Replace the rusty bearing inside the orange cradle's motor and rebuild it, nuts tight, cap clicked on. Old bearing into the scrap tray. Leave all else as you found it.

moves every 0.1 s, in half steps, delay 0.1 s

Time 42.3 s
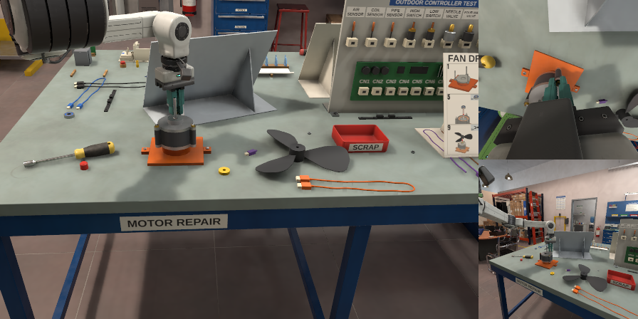C531 R460625522499600500566501575009e400559466

R501498499501394499500e502518493
R501498499501394499500
R503498500501394499500e503518494
R503498500499400499510
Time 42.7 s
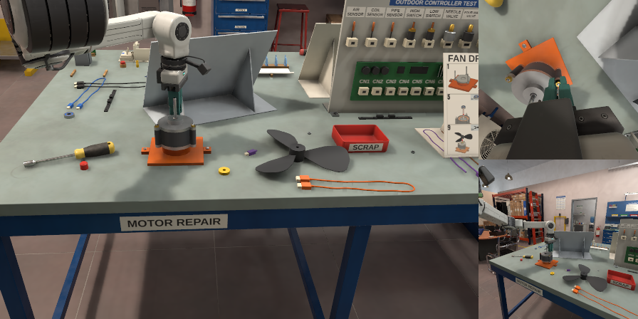C531 R460625522499600500504500600009e401562464

R503498500499436499500
R501498501501476499500
hold
R500500500
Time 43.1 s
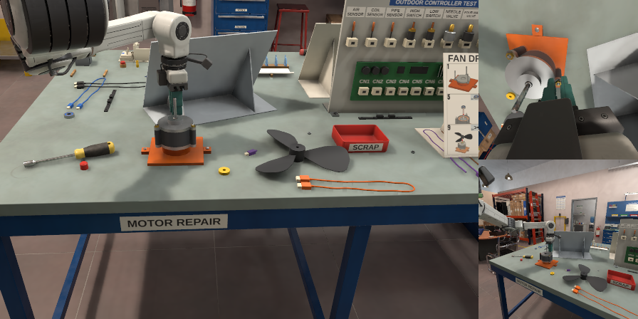C531 R460625522500600500466500594019e402565464

hold
R500500500500508500500
R500498500500544500500e500488506
R500498500500582500500
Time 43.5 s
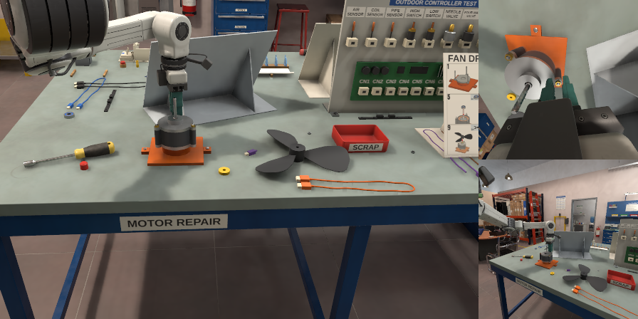C531 R460625522500600500472500596019e402565464

R499498499500602500500e496478507
R500500497500608500500
R500498500500608500500e496478507
R501500499500608500500
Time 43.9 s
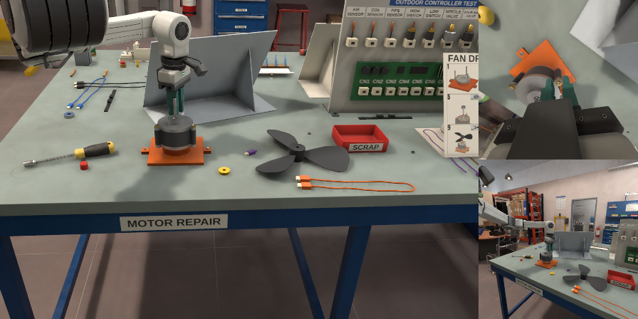C531 R460625522500600500552500585019e400560465

R500500500500606500500
R500500500500606500500e498482507
R500500500500608500500
R500498500500608500500
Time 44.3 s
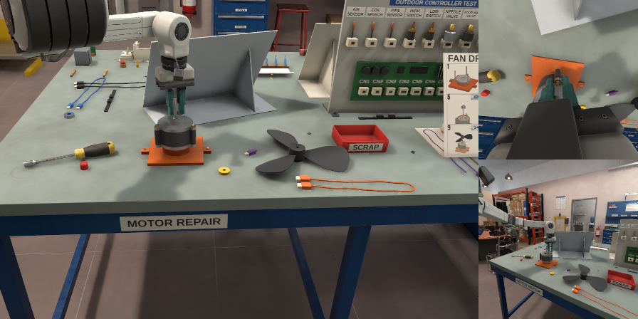C531 R460625522500600500597500523019e400556466

R501498499500608500500e500484506
R500498500500606500500
R499500499500606500500
R500500500500608500500e497484503
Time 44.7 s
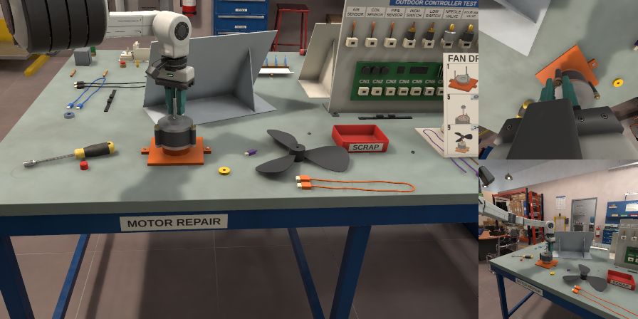C531 R460625522500600500590500457019e400554467

R500498500500608500500
R500498500500600500500
R500500500500564500500
hold
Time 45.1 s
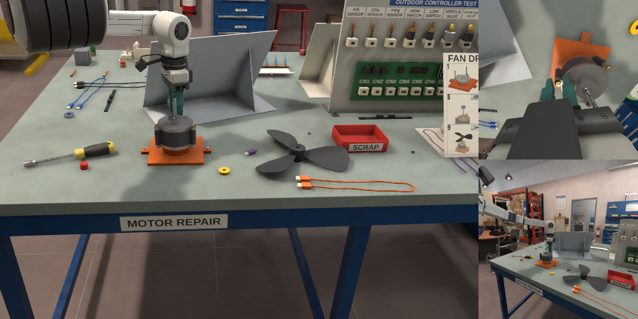C531 R460625522500600500535500406019e400552468

hold
R500500497500500500500
R500500497500500500481
hold
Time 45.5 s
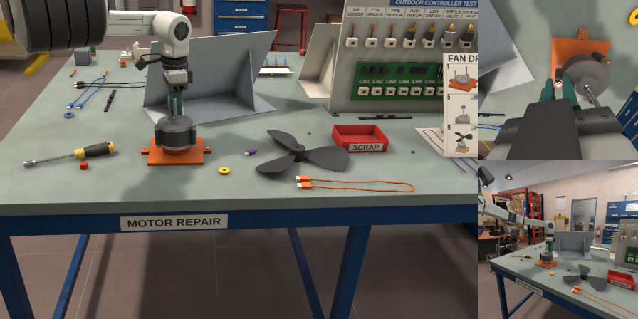C531 R460625522500600500534500406019e400552468

R500500500
hold
R500500500500492500500
R500500500500456500500e500498500
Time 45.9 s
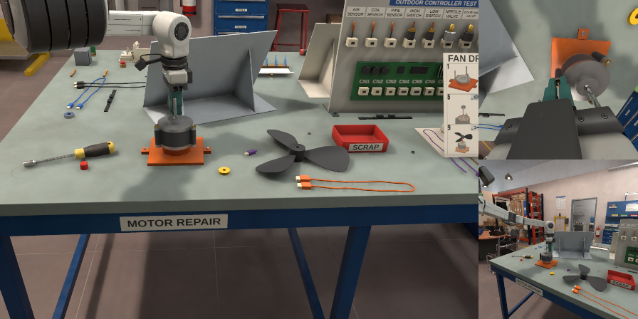C531 R460625522500600500536500407009e400552468

R500500500500418500500
R500500500500398500500
R500500500500394500500e500512497
R500500500500392500500
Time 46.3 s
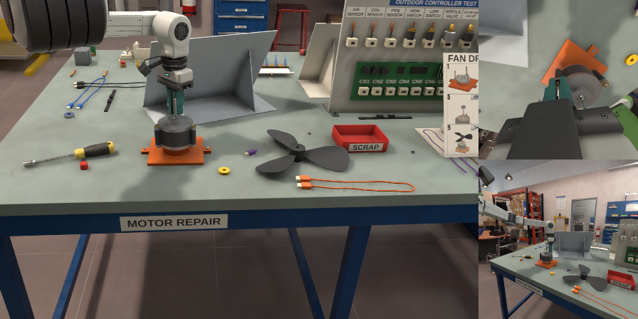C531 R460625522500600500581500441009e400553467

R500500500500392500500
R500500500500392500500e502512496
R500500500500392500500
R501500499500392500500
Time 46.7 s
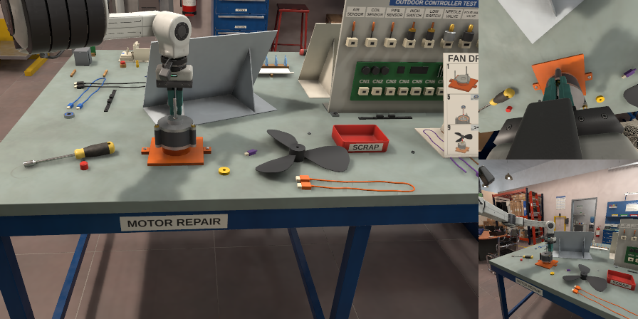C531 R460625522500600500599500516009e400556467

R501500499500394500500e500514494
R500500500500394500500
R500500500500392500500
R500500500501392499500e502520493
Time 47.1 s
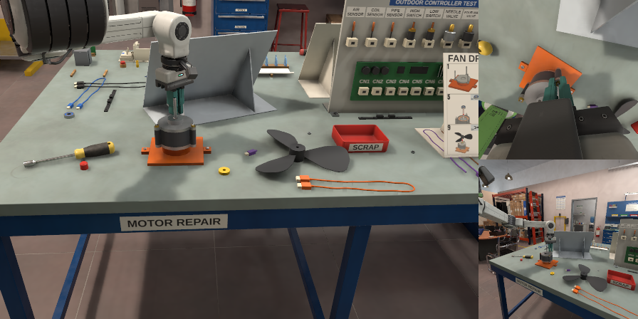C531 R460625522499600500550501586009e401560465

R501500499501392499500
R500498500500394500500e503516494
R500498500500400500510
R500500500500436500500
